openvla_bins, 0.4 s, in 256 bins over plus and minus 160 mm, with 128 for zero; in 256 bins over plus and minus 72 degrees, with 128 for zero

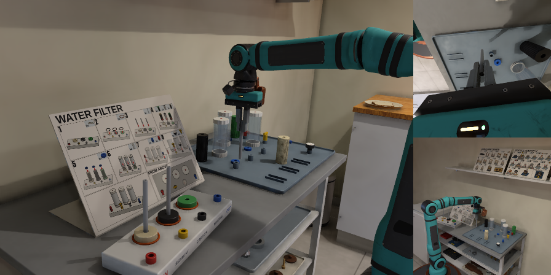R 116 -33 1166, -2 96 29, -88 -16 45, 9. Camera 461, 4 -96 -28

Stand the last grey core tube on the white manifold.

86 145 53 129 114 124 15
